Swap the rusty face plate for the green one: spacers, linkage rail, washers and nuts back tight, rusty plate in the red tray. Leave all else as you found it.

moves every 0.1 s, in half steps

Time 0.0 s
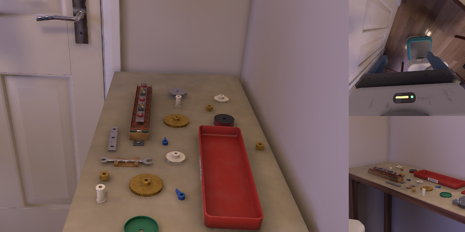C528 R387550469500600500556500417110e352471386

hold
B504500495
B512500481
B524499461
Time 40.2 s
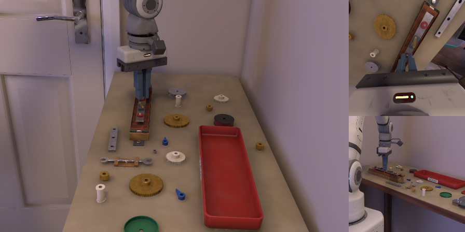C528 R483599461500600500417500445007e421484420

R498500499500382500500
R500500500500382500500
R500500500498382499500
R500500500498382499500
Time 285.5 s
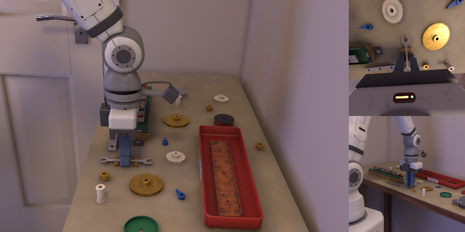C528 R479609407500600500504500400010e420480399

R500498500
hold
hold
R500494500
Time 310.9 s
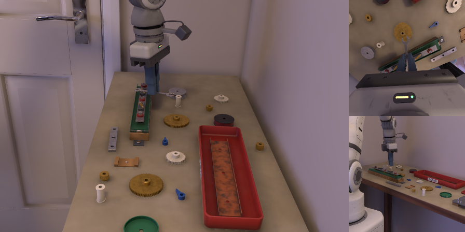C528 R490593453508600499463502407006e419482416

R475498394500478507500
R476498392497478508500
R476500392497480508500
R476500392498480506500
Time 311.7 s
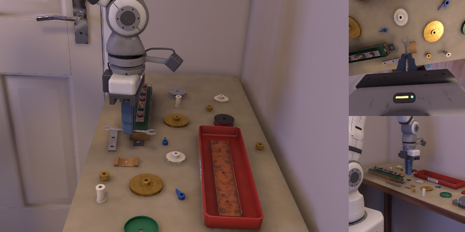C528 R480596410500600500495500400006e411476399

R494570475500482500500
R500566496499488502500
R503544499
R500520500
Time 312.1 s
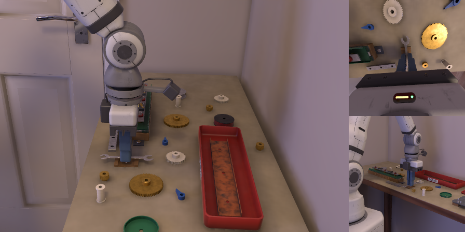C528 R479608407500600500504500400006e419479399

R499506502501500498500
hold
hold
R500500500500500500518
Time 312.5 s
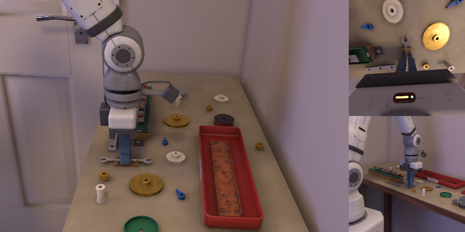C528 R479609407500600500504500400006e420480399

hold
hold
hold
hold
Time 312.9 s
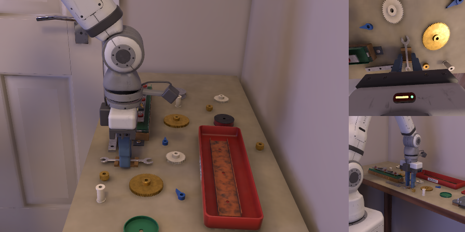C528 R479609407500600500504500400024e420480399

hold
R501496498
R500486500
R500472500
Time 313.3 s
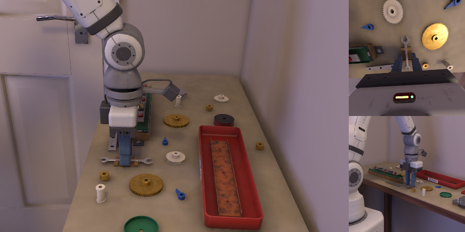C528 R479607407500600500504500400024e419479399

R500452500
R498432499
R498414499
R500406500
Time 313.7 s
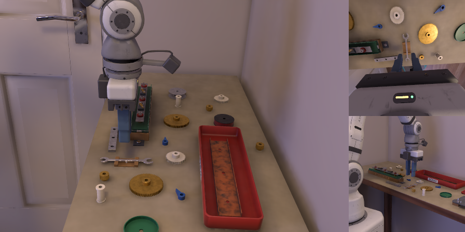C528 R479595407500600500504500400024e409476398

R500412500
R500424500
R499442502
R499462502
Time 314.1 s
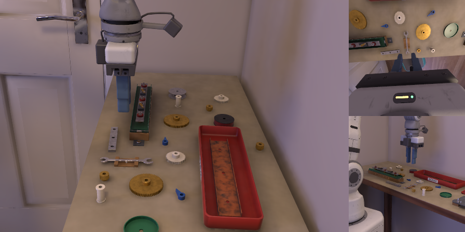C528 R479578407500600500504500400024e400473397

R500482500
hold
hold
R500500500
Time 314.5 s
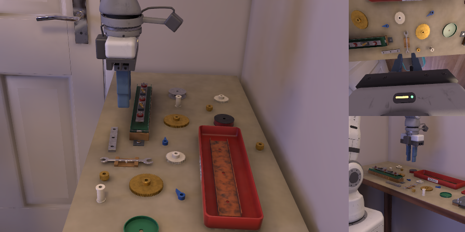C528 R479576407500600500504500400024e399473396

hold
hold
hold
hold
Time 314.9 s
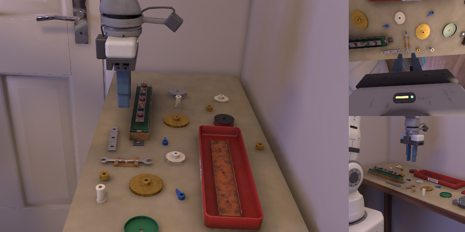C528 R479576407500600500504500400024e399473396

done
